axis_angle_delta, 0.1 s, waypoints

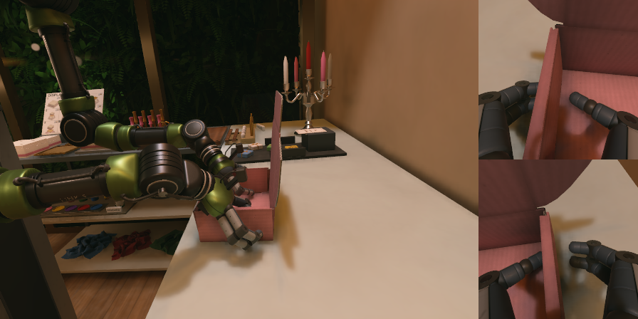R 584 -94 21, 67 -12 -73, -13 -99 4, 29, tips 0 -24 129, 12 23 131, -12 22 130. L 580 136 11, 71 3 -71, -2 -100 -6, 30, tips 0 24 129, 12 -23 131, -12 -23 131. Base. Camera 579 -550 331, -4 95 -31, 100 2 -8

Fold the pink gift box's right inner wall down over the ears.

right position: 0.1 0.1 -1.4; rotation: -0.30 -0.95 0.09 4.1; gripper: 2.9; thumb: 0.0 0.0 0.0; index: 0.0 -0.1 0.0; middle: 0.0 -0.1 0.0
left position: 0.1 0.5 0.1; rotation: 0.27 -0.75 0.60 2.3; gripper: 2.3; thumb: 0.0 -0.3 -0.1; index: 0.0 0.4 -0.1; middle: 0.0 0.4 -0.1
base: 0.0 0.0 0.0
